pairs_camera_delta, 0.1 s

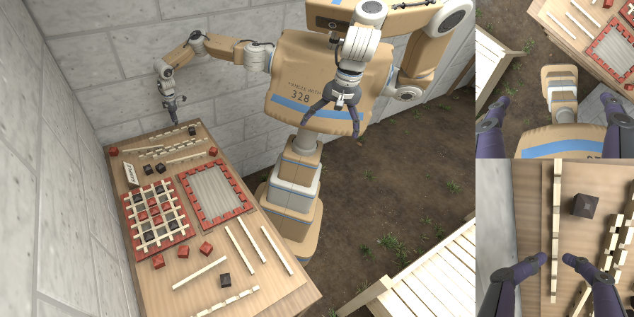R -344 -199 1321, -2 69 73, 48 64 -60, 21, tips 0 -19 146, 0 18 146. L 266 -89 704, -1 68 73, -93 -27 24, 126, tips 0 75 146, 0 -74 147. Base. Camera 1718, 1 -69 -73

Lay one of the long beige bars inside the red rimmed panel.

R: position x=-1 y=+11 z=+8 rotation rx=+0.0 ry=-0.3 rz=-0.4 thumb thumb_x=+0 thumb_y=+0 thumb_z=+0 index index_x=+0 index_y=+0 index_z=+1 | L: rotation rx=+0.0 ry=-0.1 rz=+0.1 | base forward=+0 left=+0 turn_left=+0.0
